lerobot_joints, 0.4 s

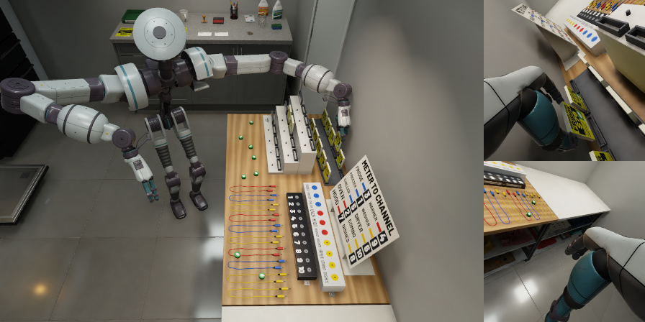R joints -4 115 22 135 64 -52 72, 579 -308 1097, 0 0 -100, 100 0 0, 119, tips 21 -14 152, 30 130 154, 6 130 155. L joints 81 80 -58 66 109 -57 -54, 688 790 1020, 9 12 -99, -88 47 -2, 45, tips 22 -13 153, 21 -102 154, 9 -56 79. Torso joints 485. Base. Camera 1521 -386 2194, -58 35 -73, 51 86 1
{"right_j1.pos": -4.4, "right_j2.pos": 114.9, "right_j3.pos": 21.7, "right_j4.pos": 134.6, "right_j5.pos": 63.7, "right_j6.pos": -51.9, "right_j7.pos": 72.2, "right_grip.pos": 100, "right_thumb_x.pos": 21.3, "right_thumb_y.pos": -13.6, "right_thumb_z.pos": 151.9, "right_index_x.pos": 30.0, "right_index_y.pos": 129.6, "right_index_z.pos": 153.6, "right_middle_x.pos": 5.7, "right_middle_y.pos": 130.2, "right_middle_z.pos": 154.5, "left_j1.pos": 81.3, "left_j2.pos": 80.5, "left_j3.pos": -58.1, "left_j4.pos": 65.7, "left_j5.pos": 108.9, "left_j6.pos": -57.3, "left_j7.pos": -54.0, "left_grip.pos": 38, "left_thumb_x.pos": 21.6, "left_thumb_y.pos": -13.4, "left_thumb_z.pos": 153.2, "left_index_x.pos": 21.1, "left_index_y.pos": -101.8, "left_index_z.pos": 154.4, "left_middle_x.pos": 8.7, "left_middle_y.pos": -55.6, "left_middle_z.pos": 78.7, "t1.pos": 484.9, "forward.pos": 0.0, "left.pos": 0.0, "turn_left.pos": 0.0}

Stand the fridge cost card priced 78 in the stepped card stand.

{"right_j1.pos": -3.9, "right_j2.pos": 114.7, "right_j3.pos": 21.6, "right_j4.pos": 134.7, "right_j5.pos": 63.9, "right_j6.pos": -52.0, "right_j7.pos": 71.9, "right_grip.pos": 100, "right_thumb_x.pos": 21.2, "right_thumb_y.pos": -13.5, "right_thumb_z.pos": 151.9, "right_index_x.pos": 30.0, "right_index_y.pos": 129.5, "right_index_z.pos": 153.6, "right_middle_x.pos": 5.7, "right_middle_y.pos": 130.2, "right_middle_z.pos": 154.5, "left_j1.pos": 93.1, "left_j2.pos": 81.5, "left_j3.pos": -58.2, "left_j4.pos": 67.9, "left_j5.pos": 103.6, "left_j6.pos": -67.6, "left_j7.pos": -47.9, "left_grip.pos": 25, "left_thumb_x.pos": 22.6, "left_thumb_y.pos": -34.0, "left_thumb_z.pos": 151.2, "left_index_x.pos": 23.4, "left_index_y.pos": -81.9, "left_index_z.pos": 152.4, "left_middle_x.pos": 8.7, "left_middle_y.pos": -56.1, "left_middle_z.pos": 78.4, "t1.pos": 483.7, "forward.pos": 0.1, "left.pos": 0.0, "turn_left.pos": 0.0}
